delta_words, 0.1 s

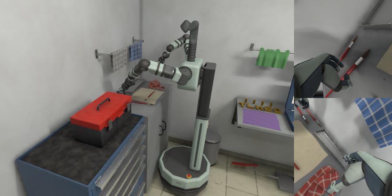R 98 643 1947, 0 100 0, -94 0 35, 81, tips 13 -10 103, 18 89 104, 3 90 105, -11 90 102. L -220 794 1645, 0 100 0, 87 0 -48, 14, tips 14 -21 90, 14 -57 91, 5 -37 62, -9 -34 56. Base. Camera 1734, 1 44 90, 100 -2 0

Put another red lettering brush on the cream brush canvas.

R right 0 L left 13 down 15 near 3 tipaway 0 open 1t500500500i500500500m500500500r500500499 B500500500
